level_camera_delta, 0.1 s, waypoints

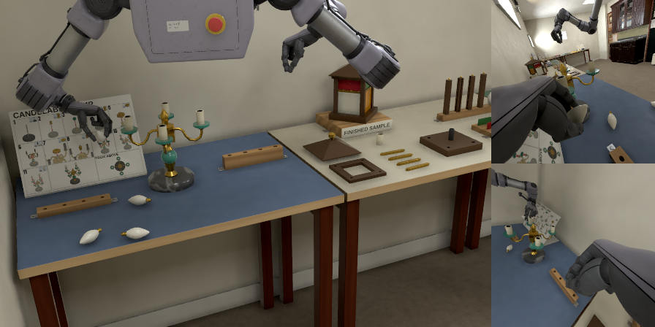R 119 455 1812, -25 94 -22, -76 -5 65, 0, tips 15 41 124, 21 52 125, 5 49 125, -12 41 60, -27 39 55. L -514 628 1737, 34 87 -36, -93 26 -25, 25, tips 15 -26 124, 22 -67 125, 5 -67 126, -12 -42 56, -28 -40 51. Base. Camera 831, -2 40 92, 100 5 0

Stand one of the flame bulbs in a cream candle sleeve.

R500500500500501499500t500503498i500498499m500500499r500500500l500500500 L514472505482491495485t502478494i499510497m500513496r500500500l500500500 B500501500
